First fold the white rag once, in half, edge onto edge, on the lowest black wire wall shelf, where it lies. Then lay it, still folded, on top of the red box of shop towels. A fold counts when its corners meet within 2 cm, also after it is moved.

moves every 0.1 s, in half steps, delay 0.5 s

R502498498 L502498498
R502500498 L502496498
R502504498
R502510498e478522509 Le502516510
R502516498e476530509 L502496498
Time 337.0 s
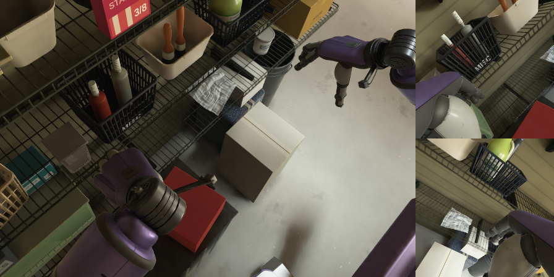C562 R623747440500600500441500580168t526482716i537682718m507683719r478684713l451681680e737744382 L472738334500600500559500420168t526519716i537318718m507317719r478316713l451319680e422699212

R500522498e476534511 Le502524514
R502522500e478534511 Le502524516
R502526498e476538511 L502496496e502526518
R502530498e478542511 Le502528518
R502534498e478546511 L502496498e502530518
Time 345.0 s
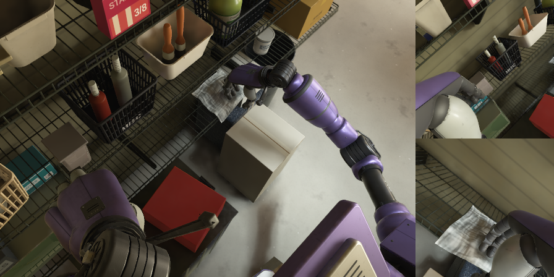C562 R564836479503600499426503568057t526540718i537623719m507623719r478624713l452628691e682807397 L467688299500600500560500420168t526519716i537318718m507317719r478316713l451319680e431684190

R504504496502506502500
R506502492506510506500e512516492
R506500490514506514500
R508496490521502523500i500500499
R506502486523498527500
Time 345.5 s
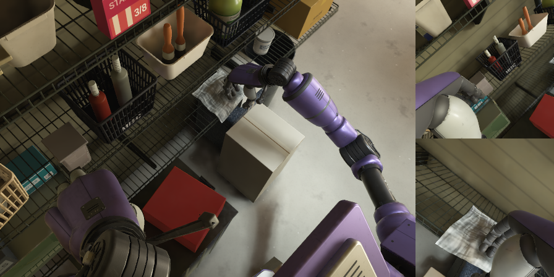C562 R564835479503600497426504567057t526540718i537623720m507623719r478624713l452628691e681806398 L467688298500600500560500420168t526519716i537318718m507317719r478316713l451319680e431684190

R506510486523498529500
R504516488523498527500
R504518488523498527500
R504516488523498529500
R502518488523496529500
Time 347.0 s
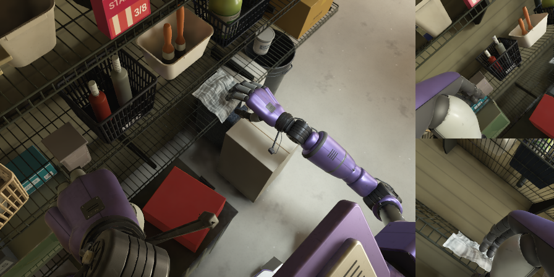C562 R560841476444566550451425544057t526540718i536623719m507623719r478624713l452628691e717846361 L467688299500600500559500420168t526519716i537318718m507317719r478316713l451319680e431684190

R500472500
hold
hold
R502498498
hold
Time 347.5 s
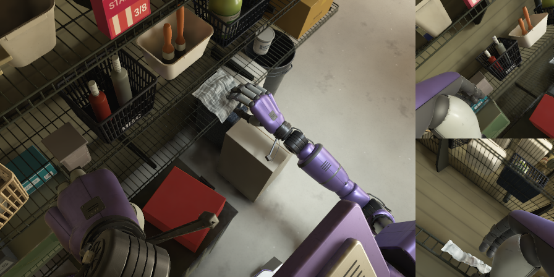C562 R559837475434546559466411531057t526540718i536623719m507623719r478624713l452628691e711858347 L467688299500600500560500420168t526519716i537318718m507317719r478316713l451319680e432684190

hold
hold
R502502498t500505500i500496500m500495500r500495500l500495500
R506504496
R506506494t500504500i500496500m500495500r500495500l500495500
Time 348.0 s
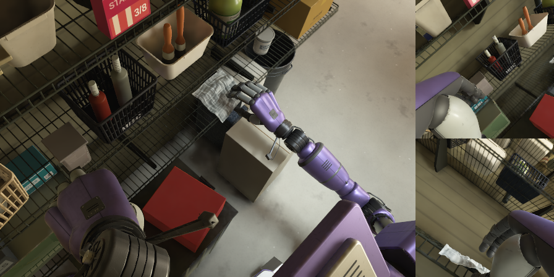C562 R559835475435547559465412532057t526540718i536623719m507623719r478624713l452627691e711858348 L467688299500600500560500420168t526519716i537318718m507317719r478316713l451319680e431684190

R506504494t500504500i500496500m500495500r500495500l500495500
R504504494i500496500m500495500r500495500l500495500
R506504494t500504500i500496500m500495500r500495500l500495500
R506504494t500504500i500496500m500495500r500495500l500495500
R504504494t500504500i500496500m500495500r500495500l501495500
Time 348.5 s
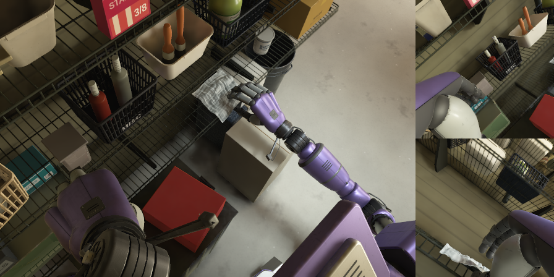C562 R560836475435547559465412532048t526545718i536619719m507619719r478619713l452623691e711858347 L467688299500600500560500420168t526519716i537318718m507317719r478316713l451319680e431684190

R504504496t500504500i500496500m500495500r500495500l501495500
R504504496t500504500i500496500m500495500r500495500l500495500
R504504496t500504500i500496500m500495500r500495500l500495500
R502502496t499504500i500496500m500495500r500495500l500495500
R502504496t499504500i500496500m500495500r500495500l500495500
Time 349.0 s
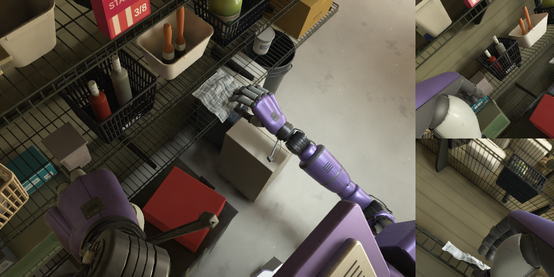C562 R561837474435547559465412532034t527551718i536612719m507610719r478610713l452614691e713859345 L467688299500600500560500420168t526519716i537318718m507317719r478316713l451319680e431684190

R504504496t500505500i500496500m500495500r500495500l500495500
Rt500505500i500496500m500495500r500495500l500495500
Rt500505500i500496500m500495500r500495500l500495500
Rt500505500i500496500m500495500r500495500l500495500
Rt500505500i500495500m500495500r500495500l500495500
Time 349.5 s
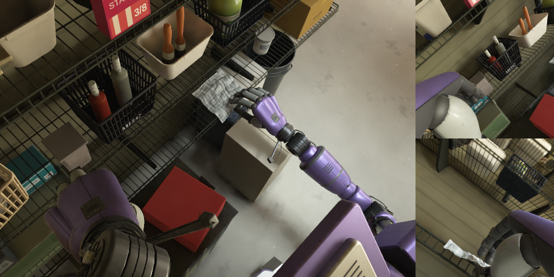C562 R562839473435547559465412532022t526557718i536606719m507602719r478603713l452606691e713859344 L467688299500600500560500420168t526519716i537318718m507317719r478316713l451319680e431684190

Rt500505500i500495500m500495500r500495500l500495500
Rt500505500i500495500m500495500r500495500l500495500
Rt500505500i500495500m500495500r500496500
Rt500505500i500495500
R502496496t500506500i500494500
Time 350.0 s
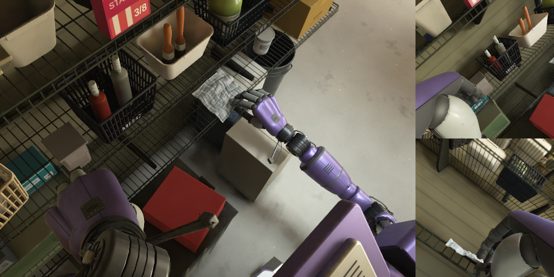C562 R562839473435547559465412532006t527564718i536600719m507594719r478594713l452598691e713859344 L467688299500600500560500420168t526519716i537318718m507317719r478316713l451319680e431684190

R502494496t500507499i500493499
Rt500507498i500495498m500498499
Rt501513496i499492497m500497498
Rt501518494i499490496m500496498
Ri499489496m500496498
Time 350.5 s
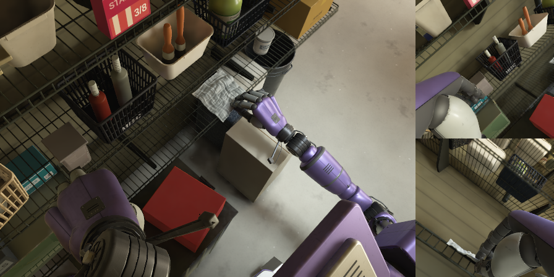C562 R562839473435547559465412532000t527569719i537594720m507588720r478588713l451592691e713859344 L467688299500600500560500420168t526519716i537318718m507317719r478316713l451319680e431684190

R500488500
R496470504496500496500
R486454514492500490500
R473446525486502484500
R463452535484502482500
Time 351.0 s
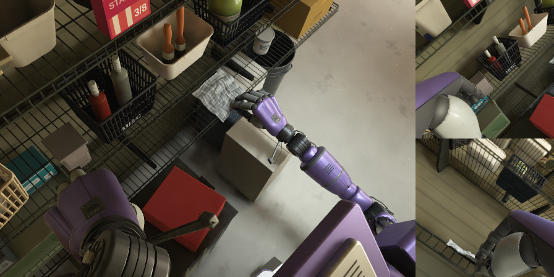C562 R562839473435547559465412532000t526571719i537593721m507588720r478588713l451592691e714859344 L467688299500600500560500420168t526519716i537318718m507317719r478316713l451319680e431684190

R455464543482502480500
R453478549484502482500
R453486549486502484500
R459492543488500488500
R467494535492500492500
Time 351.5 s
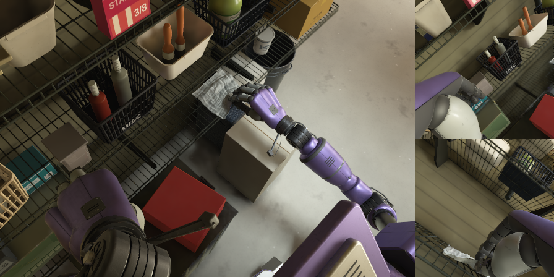C562 R558831477439557556459418539000t526571719i537593720m507588719r478588713l451592691e712854353 L467688299500600500560500420168t526519716i537318718m507317719r478316713l451319680e431684190

R479496522
R492496508502502500500
hold
hold
hold
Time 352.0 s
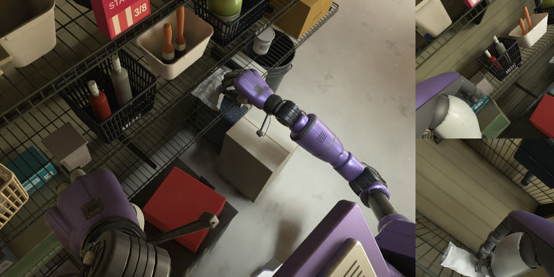C562 R547829489451574546446433551000t526571719i537593721m507588719r478588713l451592691e700838375 L467688299500600500560500420168t526519716i537318718m507317719r478316713l451319680e431684190

R500500498500500502500
hold
hold
hold
hold
